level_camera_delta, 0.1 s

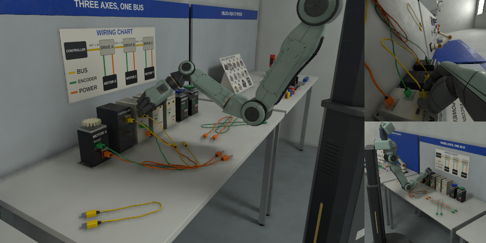R -167 372 1201, -61 72 33, -50 -3 -87, 15, tips 20 33 148, 20 81 150, 8 53 85, -13 49 77. Base. Camera 521, 0 32 95, 100 0 0

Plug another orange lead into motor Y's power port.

R519488493495505498501t500500500i500500500m500500503r500499503
